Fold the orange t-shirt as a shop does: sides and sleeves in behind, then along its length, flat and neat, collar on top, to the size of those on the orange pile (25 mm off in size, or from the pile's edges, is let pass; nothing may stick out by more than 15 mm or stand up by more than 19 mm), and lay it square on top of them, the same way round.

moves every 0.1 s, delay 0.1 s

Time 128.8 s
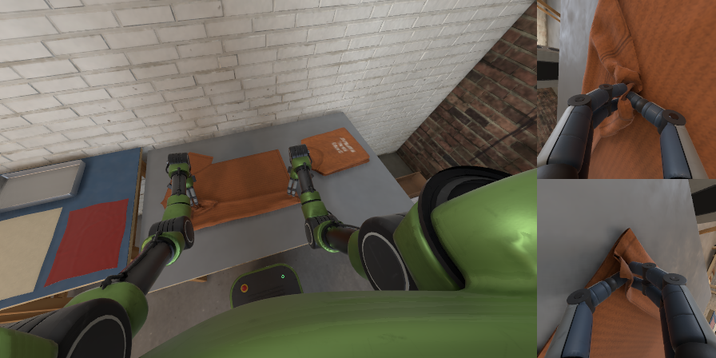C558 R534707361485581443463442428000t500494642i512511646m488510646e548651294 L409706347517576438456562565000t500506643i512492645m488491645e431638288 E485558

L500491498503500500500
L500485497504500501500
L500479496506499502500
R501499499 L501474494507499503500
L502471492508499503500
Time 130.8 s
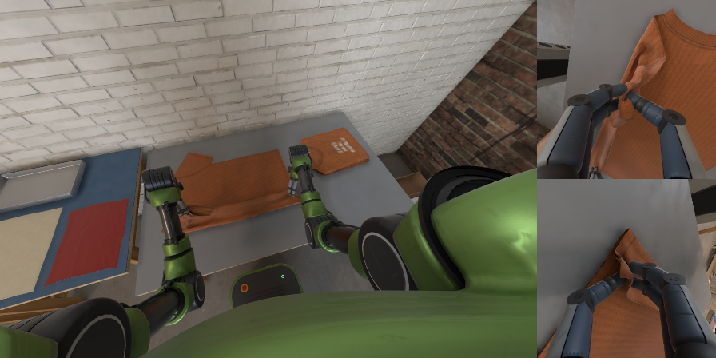C558 R534707361485581443463442428000t500494642i512511646m488510646e548650295 L414676324508596473447527580000t500507643i512493645m488491645e441655251 E485558

L504495483504500501500
hold
L501498494
hold
hold
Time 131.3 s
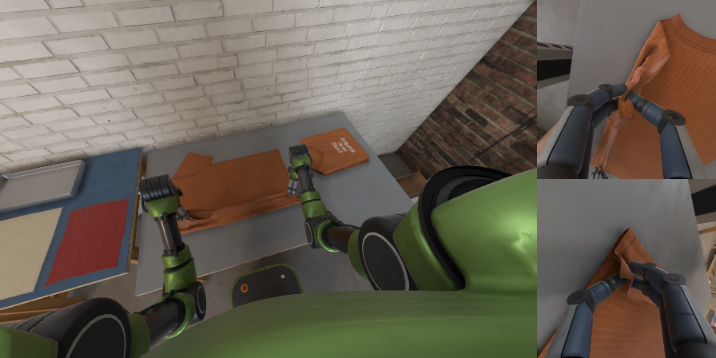C558 R534707362485581443463442428000t500494642i512511646m488510646e548650295 L415674319507597477447523581000t500507643i512493645m488491645e443656244 E485558

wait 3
L499501502499500500500
L498503506498500500500
L497505511497500500500
L496507515496500499500
L495510519494500498500
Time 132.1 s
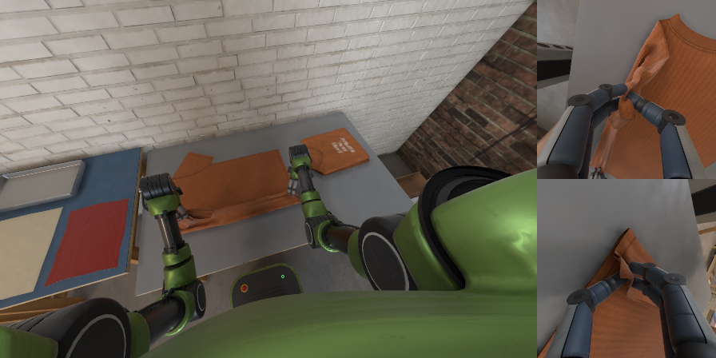C558 R534707362485581443463442428000t500494642i512511646m488510646e548650295 L415675321507597475447525581000t500507643i512493645m488491645e442656246 E485558

L494512522493501498500
L493514524492501498500
L493515524492501498500
L493516524493501498500
L494516523493501498500
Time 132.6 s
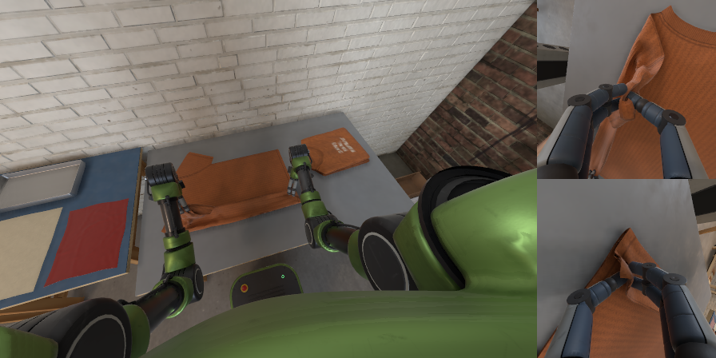C558 R534707361485581443463442428000t500494642i512511646m488510646e548650295 L413680329509593466448534579000t500507643i512493645m488491645e439653257 E485558

L494517522493501498500
L494519522493501498500
L494520521493500498500
L494521520494500498500
L495522519493501497500
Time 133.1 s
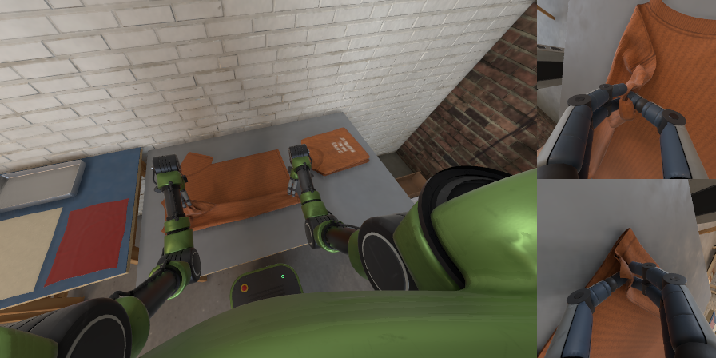C558 R534707361485581443463442428000t500494642i512511646m488510646e548651295 L410687338511589456450544575000t500507643i512493645m488491645e436649268 E485558

L495522518493501497500
L495523516493501497500
L495523516493501498500
L496523513493501498500
L497521512494501498500
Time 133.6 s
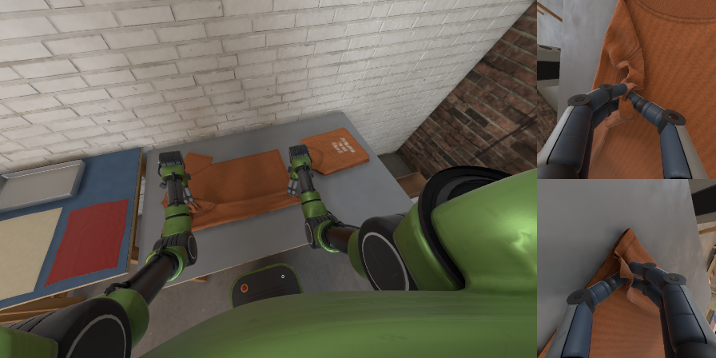C558 R534707361485581443463442428000t500494642i512511646m488510646e548651294 L408696345514583447453553570000t500506643i512493645m488491645e433644279 E485558

L498517508495500498500
L498513506
L499507503498500499500
L499503501
hold
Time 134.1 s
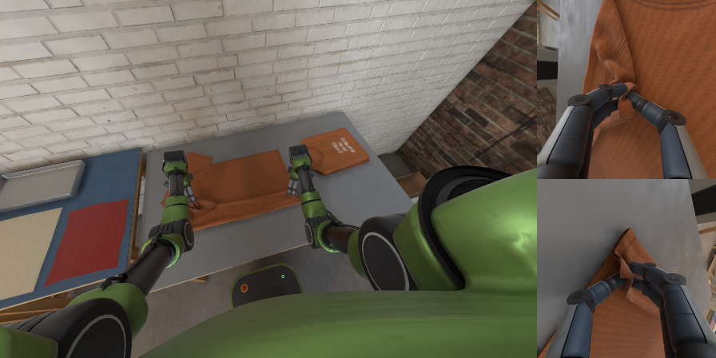C558 R534707361485581443463442428000t500494642i512511646m488510646e548651294 L407703348516579441455559567000t500506643i512493645m488491645e431638287 E485558

L500500499
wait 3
L500500500
L500501501
L500501503
L500502504
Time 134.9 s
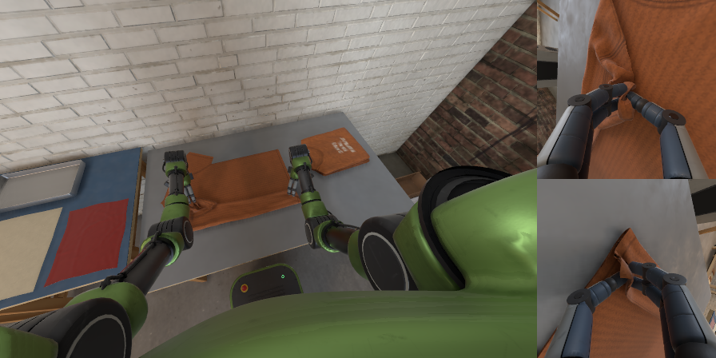C558 R534707361485581443463442428000t500494642i512511646m488510646e548651294 L407703349516579440455560566000t500506643i512493645m488491645e430638288 E485558

R500499500 L500503505
L499503506
L499504507
R500500500 L499504507501501500500
L500504507
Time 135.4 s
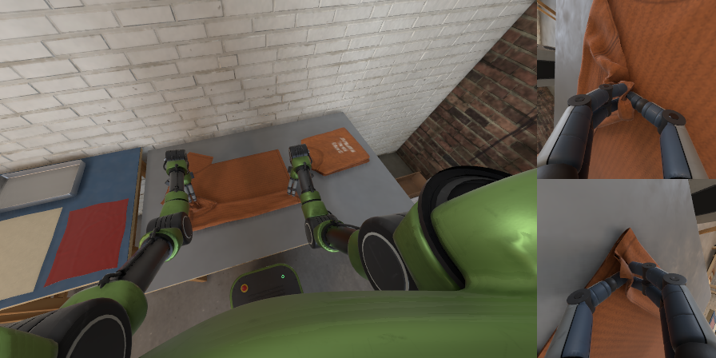C558 R534707361485581443463442428000t500494642i512511646m488510646e548650294 L407705352516579440455560566000t500506643i512493645m488491645e430635291 E485558

L500503506
L500502504
L500501503
R500499499
hold
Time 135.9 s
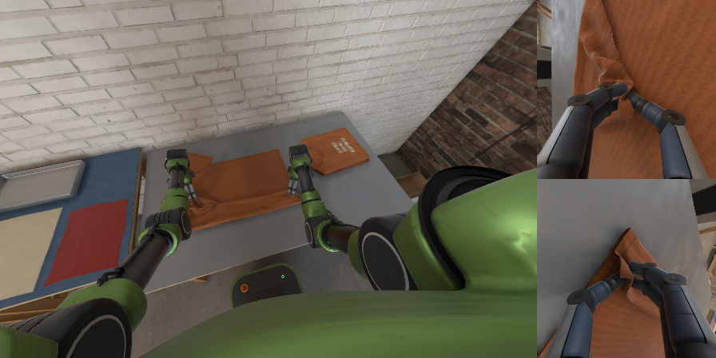C558 R534707362485581443463442428000t500494642i512511646m488510646e548650295 L407706354516579441456559567000t500506643i512493645m488491645e429633293 E485558

L500500499
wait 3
R500499499501500500500t500507497i500491496m500492497 L500498498501500501500t500495498i500504499m500507498
R499498498503500500500t500499500i500496498m500498499 L500498498502499501500t500501500i500499500m500501499
R499497498504499500500t500490503i500505500m500506501 L500497497502499501500t500510502i500492501m500493500
R500497497504499501500t500490503 L500496497503498502500t500510503i500492502m500494501
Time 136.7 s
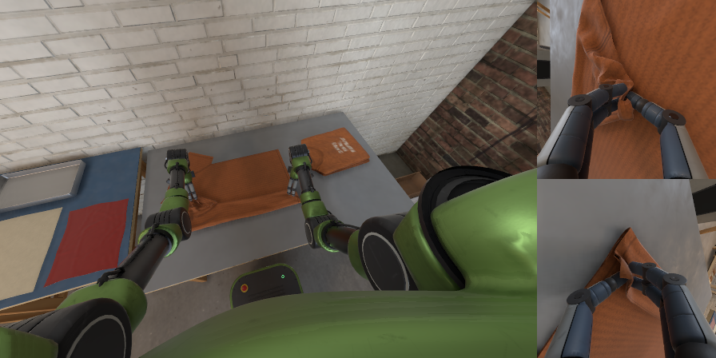C558 R534707362485581444463443427000t500493642i512511646m488510646e548651294 L407706354515580441455558568000t500507643i512492645m488491646e429633293 E485558

R501497498503498501500t500484503i500512501m500512501 L500496498503498502500t500516503i500487502m500487501
R501496500503498501500t500493501i500505500m500505500 L500497500504498503500t500507501i500494501m500494501
R502496503505497501500t500491500i500508500m500509500 L499497503505498503500t500509500i500491500m500491500
R503497506506497500500t500497500i500503500m500504500 L498497506506498503500t500502500i500496500m500497500
R504497509506497500500t500493500i500508500m500508500 L496497509507498503500t500507500i500492500m500493500
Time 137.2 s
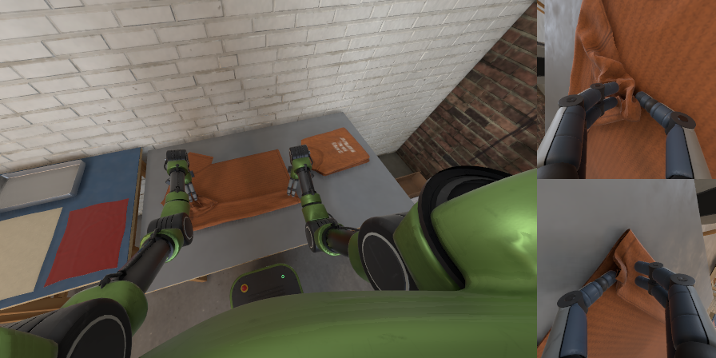C558 R534706362485584448465446424024t500479646i512519646m488519647e548652292 L406705354514583446452554569024t500521646i512481647m488480647e430636290 E485558

R505497511506497500500t500497500i500504500m500504500 L495497512508498503500t500503500i500496500m500496500
R506496514508497500500t500493500i500508500m500507500 L494497515510498504500t500507500i500493500m500493500
R507495517509497499500t500497500i500504500m500504500 L493497517511498504500t500503500i500497500m500497500
R507493518511497499500t500493500i500507500m500507500 L492495518513498505500t500507500i500493500m500493500
R507490518512498498500t500497500i500503500m500504500 L491493519514498505500t500503500i500497500m500496500
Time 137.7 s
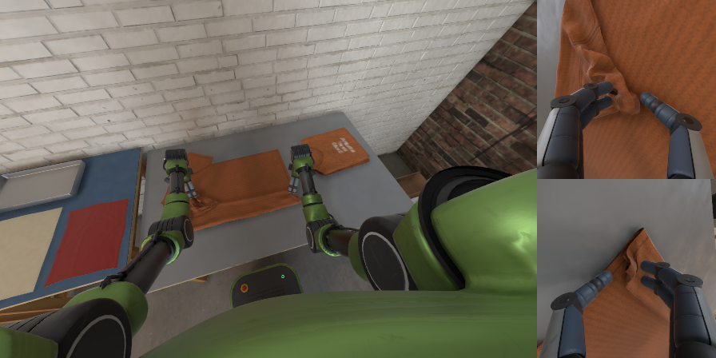C558 R536705367488588455468454417040t500471646i512528646m488528647e549652291 L404705360512589455448544573040t500529646i512472647m488472647e431637288 E485558

R506486516513498498500t500493500i500507500m500507500 L491490518515497505500t500507500i500493500m500493500
R505483514514497497500t500497500i500504500m500503500 L492486517515497505500t500503500i500497500m500497500
R503479513515497497500t500494500i500506500m500506500 L493481514515497505500t500506500i500493500m500494500
R501475512516497497500m500503500 L493477511516498505500t500503500i500496500m500497500
R500473510516497497500t500494500i500505500m500506500 L493474507516498505500t500506500i500494500m500494500
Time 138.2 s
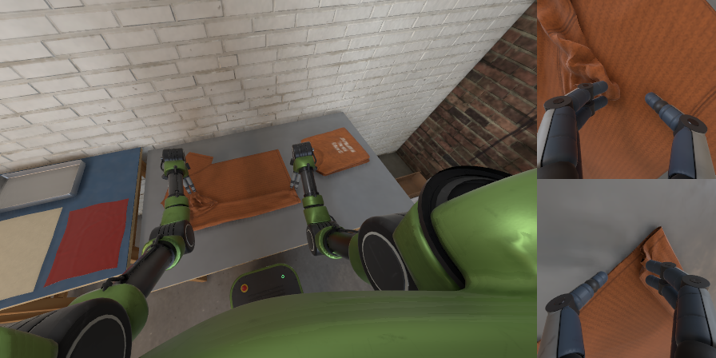C558 R538700374492595471470470410053t500464646i512535646m488534647e549652289 L401701367507596474443525578052t500535646i512466647m488466647e431640285 E485558

R499473508516497497500t500497500m500504500 L493472504515498505500t500504500i500497500m500496500
R498475505514497497500t500497500i500504500m500504500 L493472501513497504500t500504500i500496500m500496500
R498478503512497497500t500498500 L494474499511497503500m500497500
R499485501 L496482498508498502500
L498489498
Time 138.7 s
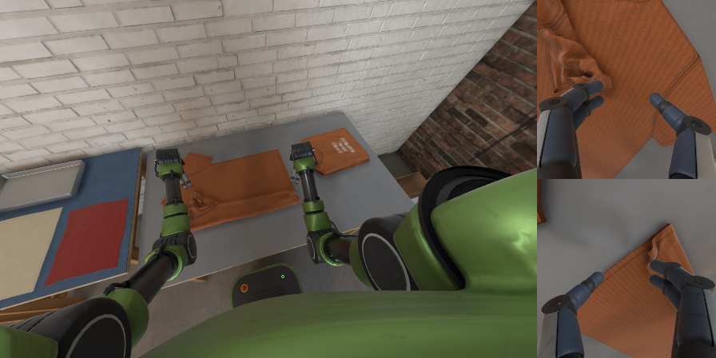C558 R538690378497599490473490404064t500459646i512540646m488540647e549654283 L398691370502600493439507579064t500541646i512460647m488460647e433645278 E485558

hold
L500498500
hold
hold
L504499496501501500500t500503500i500498500m500498500
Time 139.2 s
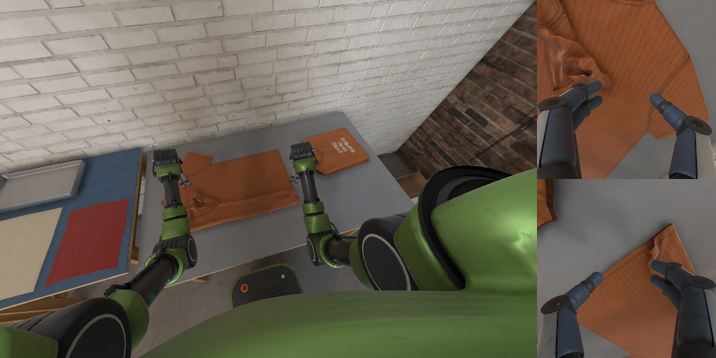C558 R538688378498600493474493404066t500458646i512541646m488540647e549654282 L397689370501600497438503579065t500542646i512459647m488459647e433645276 E485558

L508498493503502501500
L514498488505504502500t500502500i500498500
L519498484507505502500
L523498480508506503500
L527499477510507503500
